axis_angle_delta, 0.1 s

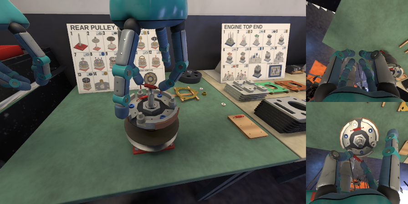R 317 -35 192, 3 -2 -100, -56 -83 0, 29, tips 0 -21 122, 85 0 118, 0 21 122, -76 0 121. L 371 182 187, -1 -1 -100, 99 -13 0, 18, tips 0 15 123, 15 0 123, 0 -16 124, -15 0 123. Base. Head -9 38. Camera 162 -13 271, 78 -13 -62, -16 -99 0

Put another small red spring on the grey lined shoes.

right position: 0.0 1.6 -1.7; rotation: 0.00 0.03 -1.00 1.5; gripper: 1.4; thumb: 0.0 0.5 -0.2; index: 0.0 0.0 0.0; middle: 0.0 -0.9 -0.4; ring: 0.0 0.0 0.0
left position: 0.0 -0.1 0.0; gripper: 1.8; thumb: 0.0 -0.1 0.0; index: 0.0 0.0 0.1; middle: 0.0 0.0 0.0; ring: 0.0 0.0 0.0
base: 0.0 0.0 0.0
